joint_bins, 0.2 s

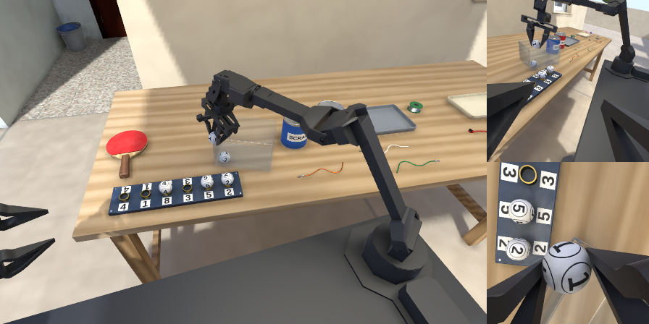R joints 37 38 50 4 83 109, 504 -122 151, 9 15 -99, 95 30 13, 37. L joints 21 -51 152 78 49 85, 216 250 262, 31 -91 -28, -95 -30 -7, 66. Camera -129 -23 689, 67 -20 -71, -29 -96 0

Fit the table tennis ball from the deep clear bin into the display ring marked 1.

140 127 135 134 102 157 143 128 128 128 128 128 128 255
